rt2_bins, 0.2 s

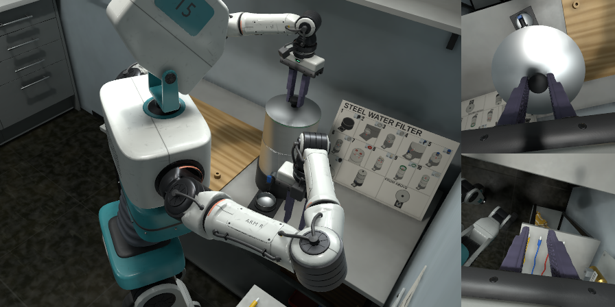R 332 -254 273, 0 0 -100, 54 -84 0, 32. L 533 113 373, 1 0 -100, -37 93 -1, 32. Base. Camera -147 -803 1119, 34 67 -66, 91 -41 5

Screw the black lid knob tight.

0 128 128 128 128 128 128 191 129 128 128 127 128 84 255 128 128 128
